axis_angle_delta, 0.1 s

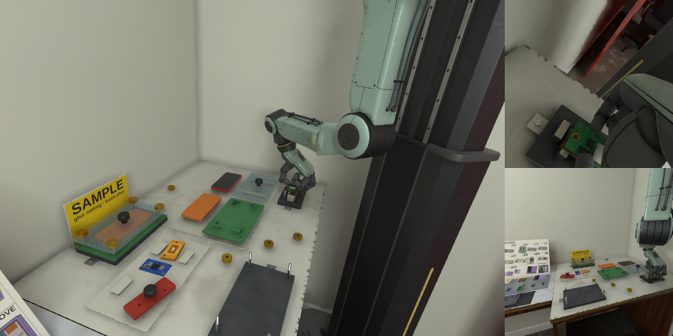R 78 -302 42, 13 -15 -98, -85 49 -19, 18, tips 22 30 129, 23 81 130, 8 54 77, -13 51 68. Base. Camera 456 515 496, -23 -89 -40, -97 23 6

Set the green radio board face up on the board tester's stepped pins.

position: 0.0 0.0 -0.5; gripper: 0.3; thumb: 0.1 0.7 -0.3; index: 0.1 -0.6 -0.2; middle: 0.0 0.0 0.0; ring: 0.0 0.0 0.0
base: 0.0 0.0 0.0
